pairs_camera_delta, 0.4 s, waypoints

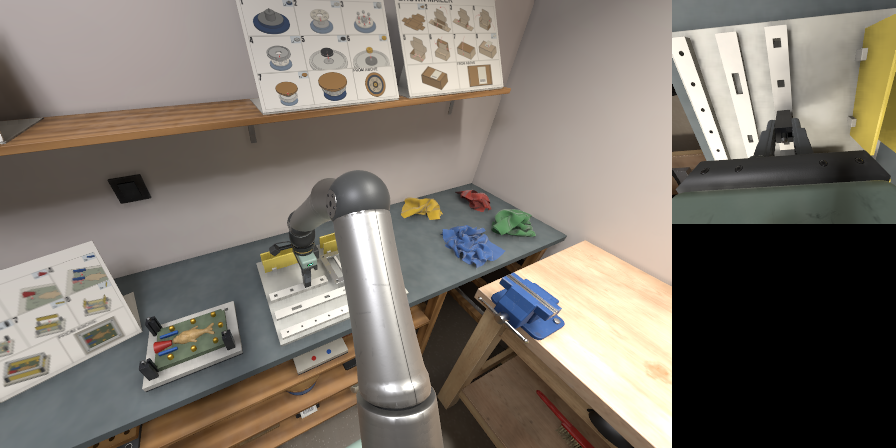R -100 174 886, 0 80 60, -41 -55 72, 21. Base. Camera 1604, 0 -80 -60

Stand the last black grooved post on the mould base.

position x=-1 y=-15 z=-11 rotation rx=+0.1 ry=+0.1 rz=-0.1 grip=-21 | base forward=+0 left=+0 turn_left=+0.0
